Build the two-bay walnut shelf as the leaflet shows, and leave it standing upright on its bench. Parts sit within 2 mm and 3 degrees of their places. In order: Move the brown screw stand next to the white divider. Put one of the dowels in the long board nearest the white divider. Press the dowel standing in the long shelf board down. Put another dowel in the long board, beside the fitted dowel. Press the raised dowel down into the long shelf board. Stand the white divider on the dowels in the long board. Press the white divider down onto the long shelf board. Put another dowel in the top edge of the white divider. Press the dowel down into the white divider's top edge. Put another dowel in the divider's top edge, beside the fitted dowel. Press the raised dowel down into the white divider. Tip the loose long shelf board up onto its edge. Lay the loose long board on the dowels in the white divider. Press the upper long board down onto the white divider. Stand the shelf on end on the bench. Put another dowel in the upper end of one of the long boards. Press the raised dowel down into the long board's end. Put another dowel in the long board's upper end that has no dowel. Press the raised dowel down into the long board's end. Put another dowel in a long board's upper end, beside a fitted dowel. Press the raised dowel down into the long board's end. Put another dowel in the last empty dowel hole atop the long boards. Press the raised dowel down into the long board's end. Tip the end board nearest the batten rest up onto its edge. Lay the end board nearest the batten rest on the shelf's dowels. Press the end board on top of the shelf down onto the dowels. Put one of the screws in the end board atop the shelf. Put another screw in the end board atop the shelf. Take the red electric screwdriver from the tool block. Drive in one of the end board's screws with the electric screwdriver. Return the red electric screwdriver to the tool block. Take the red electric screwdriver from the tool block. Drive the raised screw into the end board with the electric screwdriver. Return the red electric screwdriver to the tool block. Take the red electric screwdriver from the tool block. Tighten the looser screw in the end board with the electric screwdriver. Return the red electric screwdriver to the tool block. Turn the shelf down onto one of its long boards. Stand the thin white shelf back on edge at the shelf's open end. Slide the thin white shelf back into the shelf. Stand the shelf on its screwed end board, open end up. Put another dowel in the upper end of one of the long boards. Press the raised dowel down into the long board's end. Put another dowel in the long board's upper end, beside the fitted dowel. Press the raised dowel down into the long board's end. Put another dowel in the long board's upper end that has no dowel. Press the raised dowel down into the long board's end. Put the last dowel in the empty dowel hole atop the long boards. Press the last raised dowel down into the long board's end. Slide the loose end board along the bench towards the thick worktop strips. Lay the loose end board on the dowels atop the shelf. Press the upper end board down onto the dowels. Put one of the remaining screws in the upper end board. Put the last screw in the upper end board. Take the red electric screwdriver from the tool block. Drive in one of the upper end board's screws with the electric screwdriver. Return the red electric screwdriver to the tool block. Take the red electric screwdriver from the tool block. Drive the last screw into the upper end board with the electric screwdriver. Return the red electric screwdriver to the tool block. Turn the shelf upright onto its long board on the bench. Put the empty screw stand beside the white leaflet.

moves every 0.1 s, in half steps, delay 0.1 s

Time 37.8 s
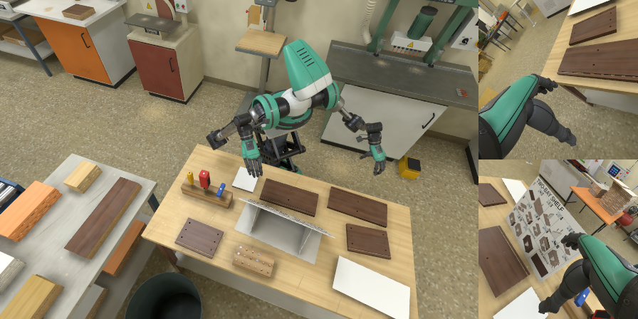C552 R525729418522597498516494401096t515477617i521616618m504617619r487617615l472614595e478753478 L693768447500600500458500591096t515512623i521394624m504394625r487393622l472396602e699772534

R412482436500518486500
R417486428500520486500
R422490421500522486500
R428496418500522486500
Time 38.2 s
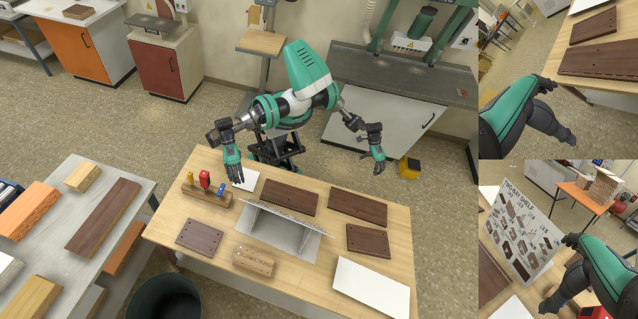C552 R507725404533594496502495400096t515477617i521616618m504617619r487617615l472614595e478750476 L693768447501600500458500591096t515512623i521394624m504394625r487393622l472396602e699772534

R437504411498522486500
R446510406498522486500
R456520403500520486500
R469528401500520486500
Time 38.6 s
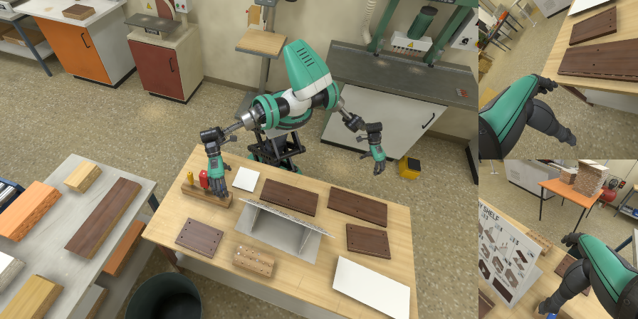C552 R495727385542590491487496401096t515477617i521616618m504617619r487617616l472614595e477742474 L693768447501600500458500591096t515512623i521394624m504394625r487393622l472396602e699772534

R483536401498520486500
R493544402498518488500
R501548403498518488500
R504548406498516488500
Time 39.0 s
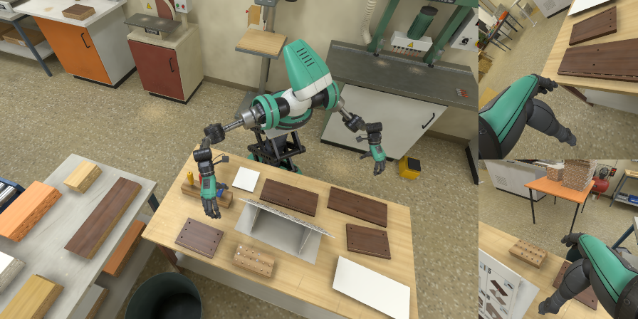C552 R492735364549586486475499403096t515477617i521616618m504617619r487617616l472614595e478731470 L693768447501600500458500591096t515512623i521394624m504394625r487393622l472396602e699772534

R503542420497516490500
R500532437499514494500
R501518462499508496500
hold
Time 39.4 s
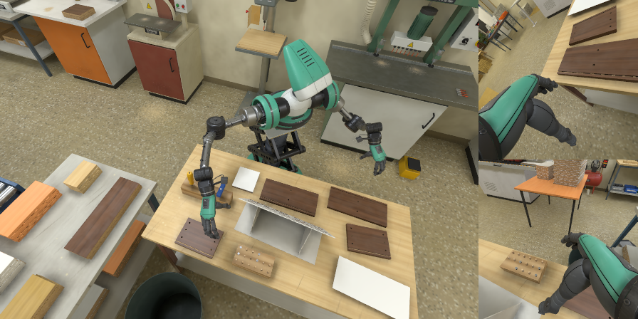C552 R493743349553583482466501406096t515477617i521616618m504617619r487617616l472614595e482717464 L693768447501600500458500591096t515512623i521394624m504394625r487393622l472396602e699772534

R499498496
hold
R500500500 L500500500
R502512498e500512500 L500512498e498512498
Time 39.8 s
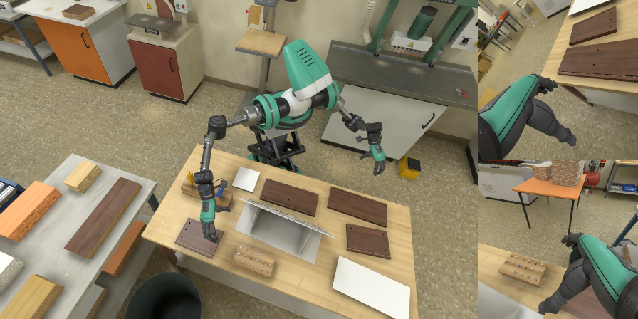C552 R493743348554582481465501406096t515477617i521616618m504617619r487617616l472614595e482717464 L693768447501600500458500591096t515512623i521394624m504394625r487393622l472396602e699772534

R502530498e501532496 L500530498e499534494
R500544498502500500500e499554494 L500544500502500500500e500554488
R501540496e499562496 L500540500e502556484
R500526500e496552497 L500524500e502544484
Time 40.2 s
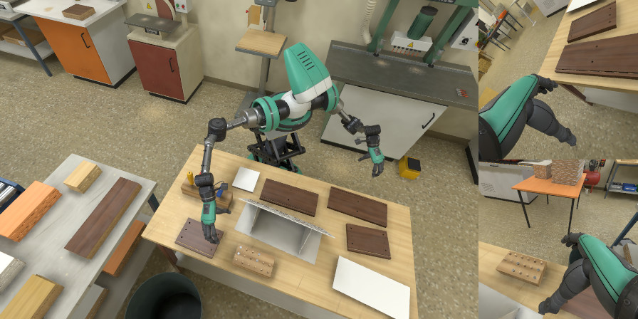C552 R493751348554582481465501406096t515477617i521616618m504617619r487617616l472614595e482726463 L693775447500600501458499591096t515512623i521394624m504394625r487393622l472396602e698782532

R499504504498500500500 L500504502498500500500e501524490
R497492506
hold
hold
